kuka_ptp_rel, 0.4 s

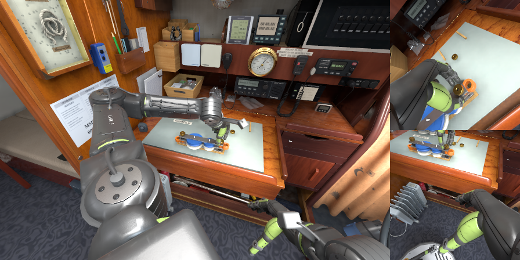R joints 25 -7 -44 120 -146 102 -144, 281 141 64, -42 30 -86, 73 67 -12, 96, tips 15 -12 123, 21 106 124, 4 106 125, -13 107 122, -28 104 102. L joints 91 91 -97 122 53 -69 69, 412 446 75, 0 0 -100, -86 -51 0, 31, tips 15 -23 124, 24 -70 125, 7 -70 125, -10 -40 66, -21 -39 60. Torso joints 342. Base. Head 59 38. Camera 64 77 522, 40 67 -62, 86 -51 0

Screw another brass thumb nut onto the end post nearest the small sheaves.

R: PTP_REL {A1 0.03, A2 0.23, A3 -0.26, A4 -0.05, A5 0.05, A6 -0.32, A7 0.14}
L: PTP_REL {A1 8.14, A2 -13.50, A3 -9.94, A4 -4.71, A5 2.92, A6 -24.99, A7 39.59}
L: GRIP(19.1)
L: SET_thumb({thumb_x 0.1, thumb_y -4.5, thumb_z 0.0})
L: SET_index({index_x 0.0, index_y 3.7, index_z 0.0})
L: SET_middle({middle_x 0.0, middle_y 2.5, middle_z 0.0})
SET_torso({t1 1.2})
